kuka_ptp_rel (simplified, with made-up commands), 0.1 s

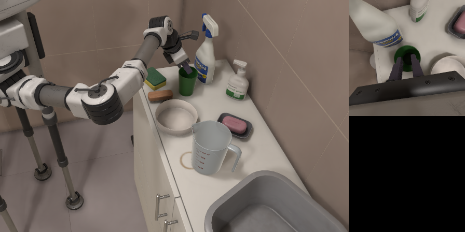R joints -11 105 -84 102 -99 75 54, 511 539 124, 24 44 -87, 89 -46 1, 22. Torso joints 596. Camera 1128 -309 988, -41 54 -73, 74 67 7

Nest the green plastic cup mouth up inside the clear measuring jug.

PTP_REL {A1 -0.22, A2 -0.46, A3 -0.64, A4 -0.21, A5 -0.53, A6 -0.48, A7 -0.09}
